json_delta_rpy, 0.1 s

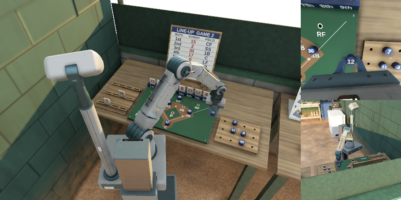R 359 -439 888, 0 0 -100, -24 -97 0, 30. Base. Camera -600 -130 1990, 70 7 -71, 4 -100 -5

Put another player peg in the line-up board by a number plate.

{"arm": {"position": {"x": 19.7, "y": 10.5, "z": 0.1}, "rotation": {"roll": 0.1, "pitch": -0.1, "yaw": 0.0}, "grip": 0.01}}
